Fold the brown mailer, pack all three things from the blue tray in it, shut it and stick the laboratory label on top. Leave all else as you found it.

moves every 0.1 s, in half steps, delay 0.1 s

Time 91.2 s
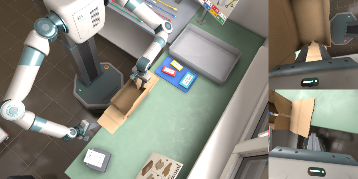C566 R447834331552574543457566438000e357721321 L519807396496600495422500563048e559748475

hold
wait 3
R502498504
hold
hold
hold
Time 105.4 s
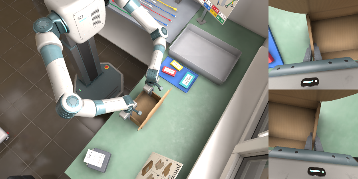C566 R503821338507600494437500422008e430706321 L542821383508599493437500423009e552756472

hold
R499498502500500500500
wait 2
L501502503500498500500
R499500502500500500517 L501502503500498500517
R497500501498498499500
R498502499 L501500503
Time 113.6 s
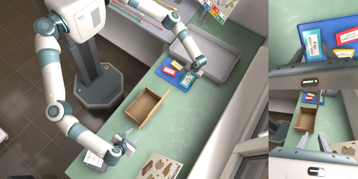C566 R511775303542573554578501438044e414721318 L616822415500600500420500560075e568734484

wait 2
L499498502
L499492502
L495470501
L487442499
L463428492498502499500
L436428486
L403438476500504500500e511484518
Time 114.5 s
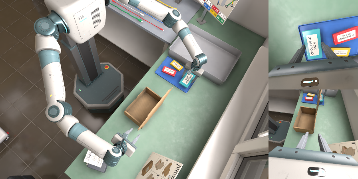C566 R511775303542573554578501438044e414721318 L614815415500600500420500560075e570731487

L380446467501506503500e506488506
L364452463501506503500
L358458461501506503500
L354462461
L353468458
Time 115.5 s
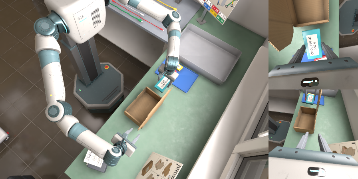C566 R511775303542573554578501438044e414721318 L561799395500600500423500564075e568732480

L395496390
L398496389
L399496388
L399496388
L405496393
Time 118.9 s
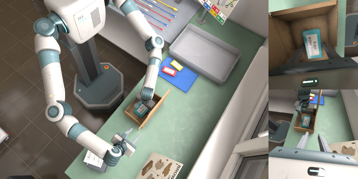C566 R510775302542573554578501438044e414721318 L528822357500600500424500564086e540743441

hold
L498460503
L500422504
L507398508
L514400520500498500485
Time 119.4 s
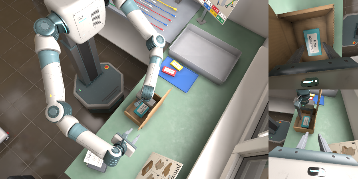C566 R510775302542573554578501438044e414721318 L528815357500600500424500564086e542740441

L532420540
L553444563e558474552
L573470589
L587486604
L596496614
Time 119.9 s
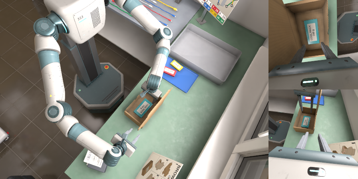C566 R510775302542573554578501438044e414721318 L536802366500600500423501564071e553734450

L596498616
L595500615
L592498612500496500500
L581500603500482500500
L569502591502468501500e529494586
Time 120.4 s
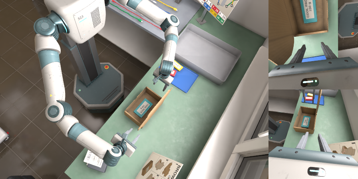C566 R510775302542573554578501438044e414721318 L557801392500600499422501563071e566734476

L550506578502448501500
L539506564502432501500
L529506558500420500500
L526506555500414500500
L524508554500410500500
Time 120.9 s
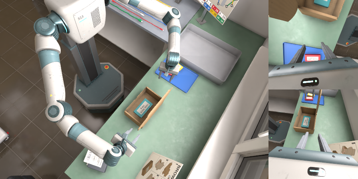C566 R511775303542573554578501438044e414721318 L567803408500600500403500523071e570734492

L526508555500408500500
L526508555500408500500
L524506554502408501500
L524508554502408501500e498510543
L524508554500410500500e498508543
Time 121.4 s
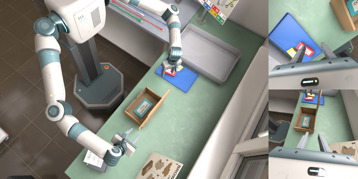C566 R511775303542573554578501438044e414721318 L573805419500600500410499457071e569738504

L524508554500412500500
L526510555500418500500
L533530559500434500500
L536546558500454500500
L528542544500474500500
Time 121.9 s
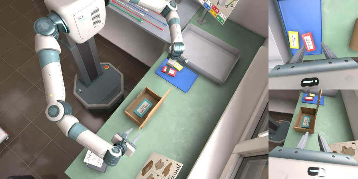C566 R511775303542573554578501438044e414721318 L579809430500600500449499414071e568740515

hold
L505506507501496498500
hold
hold
L499498502
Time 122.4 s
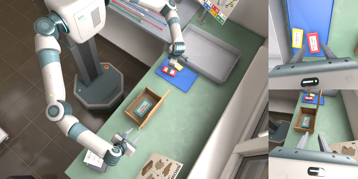C566 R511775303542573554578501438044e414721318 L581813434500600500456500410071e567742519

hold
L498502503
L496522502
L496542502500498500500
L497554501
L499550502500498500497
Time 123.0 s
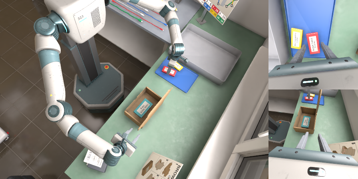C566 R511775303542573554578501438044e414721318 L581817435500600500456500410071e567743519

L499536502
hold
L497506501498500499497
hold
L499500502500500500497
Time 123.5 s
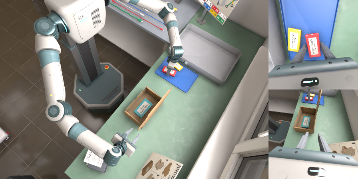C566 R511775303542573554578501438044e414721318 L581824435500600500457500410065e565746518

hold
L499498502500500500497
hold
L499498502500500500497
hold
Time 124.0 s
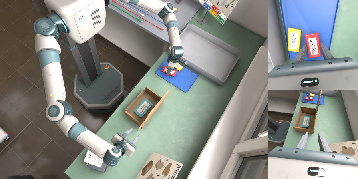C566 R511775303542573554578501438044e414721318 L581824435500600500457500410056e565747518

L497488501500500500497
L498462499500502500500
L498442496500510500500
L493436492500522500500
L488446484500540500500
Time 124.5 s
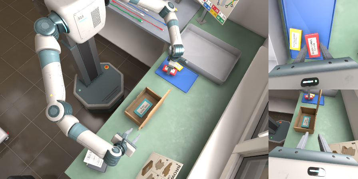C566 R511775303542573554578501438044e414721318 L581818434500600500454500411055e566745518

L485462478500558500500e513476473
L483472469500572500500e512478468
L481478468500582500500e511480465
L480480467500588500500e509482464
L480480467500590500500
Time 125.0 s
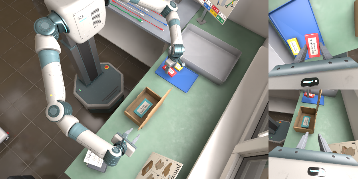C566 R511775303542573554578501438044e414721318 L578811429500600500418500442055e569740514

L480482467500592500500
L481480466500592500500
L480482467500592500500
L481480466500590500500
L480482467500588500500
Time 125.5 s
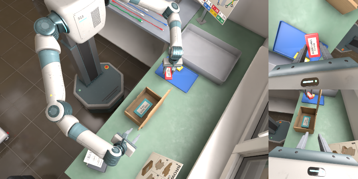C566 R511775303542573554578501438044e414721318 L574807421500600500400500506055e570736507

L479480465500584500500
L474480457500576500500
L467478441498560499500
L455478423499542502500
L442478406500524500500e483494398
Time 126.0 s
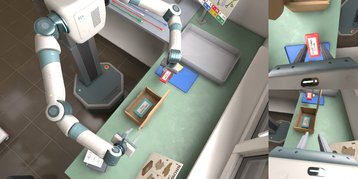C566 R511775303542573554578501438044e414721318 L569803411500600500418500558055e571733498

L426482392500512500500e473496383
L415484388
L406490387
L403494388
L401496389
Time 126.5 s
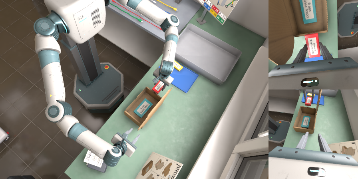C566 R511775302542573554578501438044e414721318 L555801390500600500423500564055e566733475

L401496389
L401498391
L401498391
L412498405
L443496439
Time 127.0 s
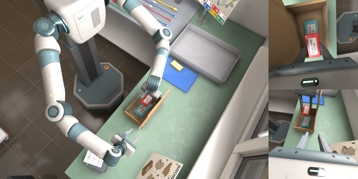C566 R510775302542573554578501438044e414721318 L535801365500600501423499564055e552734449

L474496473
hold
hold
hold
L501528503
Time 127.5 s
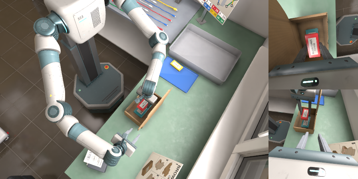C566 R511775303542573554578501438044e414721318 L528800357500600500423500564055e546733441

L499558502e487522499
L500580504
L500580504
L500568504
L500552504
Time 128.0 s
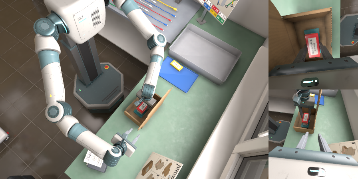C566 R510775302542573554578501438044e414721318 L528812357500600500423500564055e543738441

L498532503
L499516502498500499511
hold
L501502503500500500500
hold
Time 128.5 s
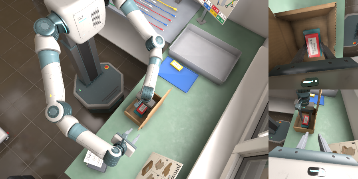C566 R510775302542573554578501438044e414721318 L528819357500600500423500564066e541742441

hold
hold
L500458504
L501422505
L511402513
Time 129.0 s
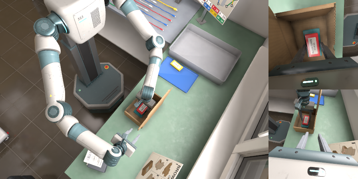C566 R510775302542573554578501438044e414721318 L528817357500600500423500564066e541741441

L521408528500500500540
L544434556500500500540
L566458578500500500540e566478569
L583480599500500500518e572490591
L593490610e571494604
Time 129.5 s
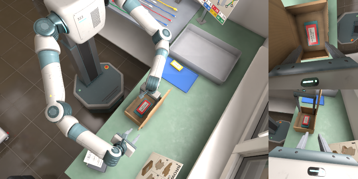C566 R510775302542573554578501438044e414721318 L534802364500600499423501564107e552735449

L596496616e565498612
L598498617e559496613
L597500619e552494614
L595502618502502501500e545492617
L595504618e539490615
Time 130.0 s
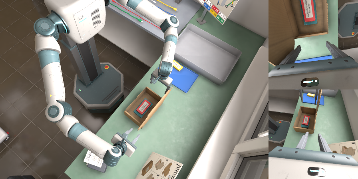C566 R510775303542573554578501438044e414721318 L556801391500600499423501564116e566734474

L592506621502504501500e533488614
L591510622500504500500
L588510623500506500500
L587512625500506500500
L587512625500508500500
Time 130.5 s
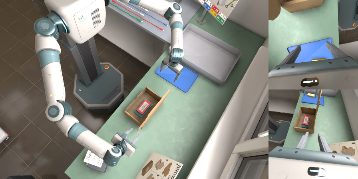C566 R511775303542573554578501438044e414721318 L575803417500600499425500567116e572731500

L587514625500508500500
L586518622
L582534613501504498500
L573550598501504498500
L547542567e494500534
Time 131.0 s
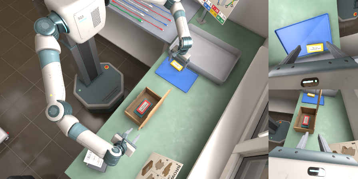C566 R511775303542573554578501438044e414721318 L593809442500600499429500570116e572728523

L524522535
L507506511500500500500
hold
hold
hold
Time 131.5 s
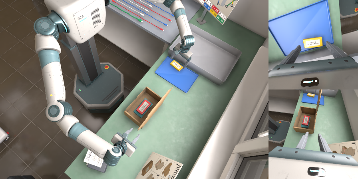C566 R511775303542573554578501438044e414721318 L598813449500600500429500571116e571728529

hold
hold
L497498498
hold
L497498498
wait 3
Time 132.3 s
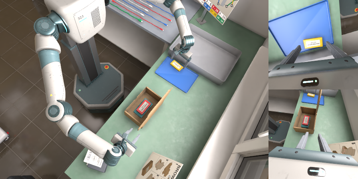C566 R511775303542573554578501438044e414721318 L598813448500600500429500571116e571728528

L497520501
L497542501500502500500
L496556500
L498550499501502498497
L497534501
L499518502500500500497
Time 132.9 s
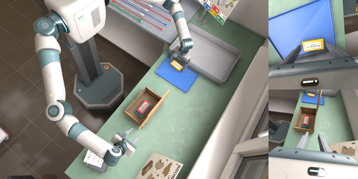C566 R511775303542573554578501438044e414721318 L598821448500600500430500571113e571732526

L497506501500500500500
L497502501500500500497
hold
L499498502500500500497
L499498502
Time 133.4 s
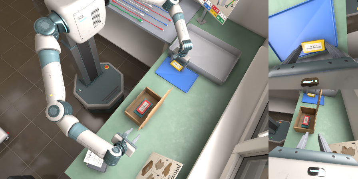C566 R511775303542573554578501438044e414721318 L598824448500600500430500571107e570733526

L499498502500500500497
hold
L497498501500500500497
L497490501
L496466500500498500497
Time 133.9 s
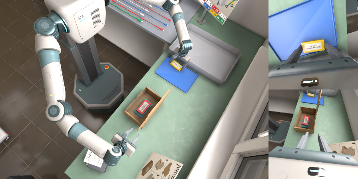C566 R511775303542573554578501438044e414721318 L598824448500600500430500571100e570733526

L496442495498490499500
L489436487498478499500
L481444477500462500500
L472458465500444500500
L463470456500428500500
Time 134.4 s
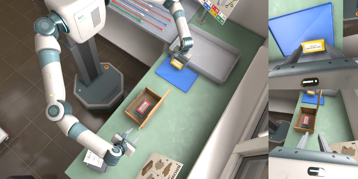C566 R511775303542573554578501438044e414721318 L596814446500600500422500563099e571730526

L462476450500418500500e503510455
L460480449500412500500e502510453
L460480449500410500500
L459480448500408500500
L460480449500408500500
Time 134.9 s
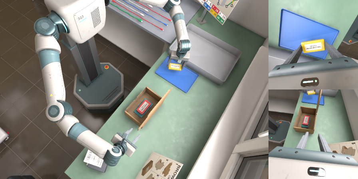C566 R511775303542573554578501438044e414721318 L589809435500600500400500510099e572732519

L460480449500410500500
L460480449499412502500
L457478447499416502500
L453480442500426500500
L445480431500440500500
